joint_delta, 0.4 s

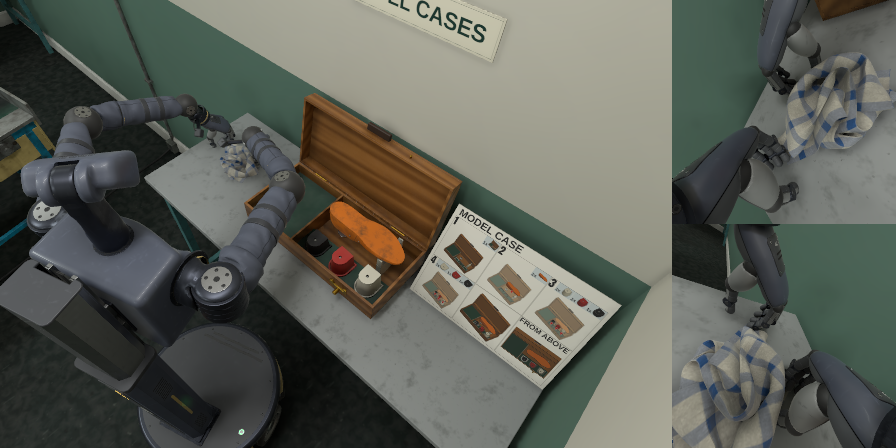R joints 87 0 -106 54 77 -41 33, 678 96 16, 2 1 -100, 85 53 2, 29, tips 15 25 125, 21 69 126, 4 69 126, -12 70 122, -28 72 109. L joints 95 36 -116 66 105 -42 -21, 681 252 19, -1 22 -98, -72 68 16, 30, tips 15 -24 124, 20 -69 125, 4 -69 125, -13 -70 122, -28 -72 109. Torso joints 607. Base. Camera -206 -612 1122, 54 24 -81, 41 -91 0

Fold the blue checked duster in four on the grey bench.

R499498501496502499497490t500505500i500494500m500494500r500494500l500495500 L507495484496516506494501t500500500i501500501m500500500r500500500l500500500 T497 B500500500
